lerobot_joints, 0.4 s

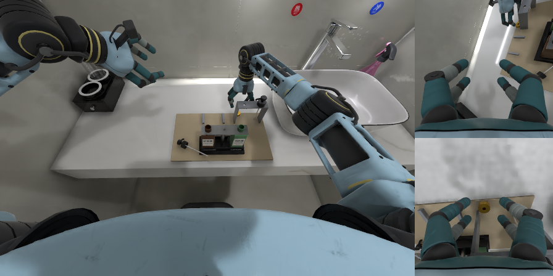R joints 73 15 -68 46 -112 94 -58, 601 -161 70, -7 1 -100, -8 -100 0, 47, tips 19 -30 131, 19 34 131, -19 34 132, -19 -32 131. L joints 88 70 -67 127 -98 61 -109, 501 154 327, 62 -44 -64, -78 -31 -54, 51, tips 19 34 131, 19 -34 131, -19 -34 131, -19 34 131. Torso joints 630. Camera 121 0 564, 50 -1 -86, -2 -100 0
{"right_j1.pos": 73.0, "right_j2.pos": 14.9, "right_j3.pos": -67.9, "right_j4.pos": 45.9, "right_j5.pos": -111.5, "right_j6.pos": 93.9, "right_j7.pos": -57.6, "right_grip.pos": 42, "right_thumb_x.pos": 18.6, "right_thumb_y.pos": -29.9, "right_thumb_z.pos": 131.0, "right_index_x.pos": 18.6, "right_index_y.pos": 33.7, "right_index_z.pos": 131.4, "right_middle_x.pos": -18.6, "right_middle_y.pos": 34.3, "right_middle_z.pos": 131.6, "right_ring_x.pos": -18.6, "right_ring_y.pos": -32.2, "right_ring_z.pos": 131.3, "left_j1.pos": 87.7, "left_j2.pos": 70.0, "left_j3.pos": -66.7, "left_j4.pos": 127.4, "left_j5.pos": -98.1, "left_j6.pos": 61.3, "left_j7.pos": -109.3, "left_grip.pos": 46, "left_thumb_x.pos": 18.7, "left_thumb_y.pos": 33.7, "left_thumb_z.pos": 131.0, "left_index_x.pos": 18.6, "left_index_y.pos": -33.6, "left_index_z.pos": 131.1, "left_middle_x.pos": -18.6, "left_middle_y.pos": -34.0, "left_middle_z.pos": 131.0, "left_ring_x.pos": -18.6, "left_ring_y.pos": 34.1, "left_ring_z.pos": 131.2, "t1.pos": 630.5}

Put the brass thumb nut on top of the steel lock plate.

{"right_j1.pos": 73.0, "right_j2.pos": 15.0, "right_j3.pos": -67.9, "right_j4.pos": 45.9, "right_j5.pos": -111.5, "right_j6.pos": 93.9, "right_j7.pos": -57.6, "right_grip.pos": 27, "right_thumb_x.pos": 18.6, "right_thumb_y.pos": -22.6, "right_thumb_z.pos": 130.1, "right_index_x.pos": 18.6, "right_index_y.pos": 21.2, "right_index_z.pos": 129.4, "right_middle_x.pos": -18.6, "right_middle_y.pos": 22.4, "right_middle_z.pos": 129.6, "right_ring_x.pos": -18.6, "right_ring_y.pos": -20.1, "right_ring_z.pos": 129.3, "left_j1.pos": 87.6, "left_j2.pos": 70.0, "left_j3.pos": -66.7, "left_j4.pos": 127.5, "left_j5.pos": -98.1, "left_j6.pos": 61.3, "left_j7.pos": -109.3, "left_grip.pos": 46, "left_thumb_x.pos": 18.7, "left_thumb_y.pos": 33.9, "left_thumb_z.pos": 131.0, "left_index_x.pos": 18.6, "left_index_y.pos": -33.2, "left_index_z.pos": 131.3, "left_middle_x.pos": -18.6, "left_middle_y.pos": -33.5, "left_middle_z.pos": 131.2, "left_ring_x.pos": -18.6, "left_ring_y.pos": 33.3, "left_ring_z.pos": 130.6, "t1.pos": 630.5}
